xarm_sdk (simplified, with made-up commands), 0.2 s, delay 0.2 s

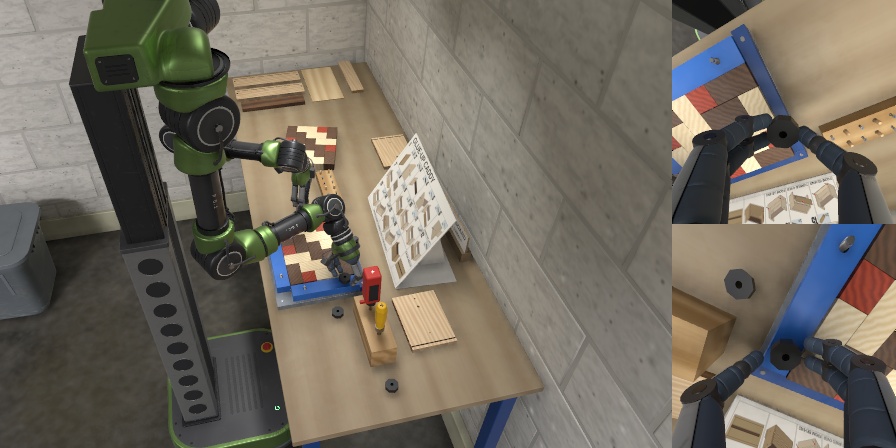R 400 -130 72, 0 0 -100, -54 84 0, 44, tips 0 -31 145, 12 30 146, -12 30 146. L 332 157 136, 1 0 -100, 50 87 0, 25, tips 0 22 145, 12 -21 146, -12 -21 146. Base. Camera 126 -1196 1345, 16 70 -69, 97 -22 0
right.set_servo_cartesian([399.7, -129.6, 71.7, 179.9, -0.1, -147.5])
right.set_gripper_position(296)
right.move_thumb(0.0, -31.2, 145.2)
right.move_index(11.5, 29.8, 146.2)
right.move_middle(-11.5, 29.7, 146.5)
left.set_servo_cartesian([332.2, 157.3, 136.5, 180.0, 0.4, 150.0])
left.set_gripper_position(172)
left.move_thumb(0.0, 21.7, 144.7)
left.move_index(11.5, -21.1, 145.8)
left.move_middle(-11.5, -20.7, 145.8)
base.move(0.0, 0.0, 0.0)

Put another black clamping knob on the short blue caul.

right.set_servo_cartesian([360.6, -149.8, 92.0, 179.9, -0.1, -163.7])
right.set_gripper_position(319)
right.move_thumb(0.0, -33.5, 145.3)
right.move_index(11.5, 31.5, 146.2)
right.move_middle(-11.5, 31.7, 146.5)
left.set_servo_cartesian([332.3, 157.3, 136.5, 179.9, 0.4, 150.0])
left.set_gripper_position(70)
left.move_thumb(0.0, 6.8, 139.7)
left.move_index(11.5, -8.2, 141.1)
left.move_middle(-11.5, -8.7, 141.8)
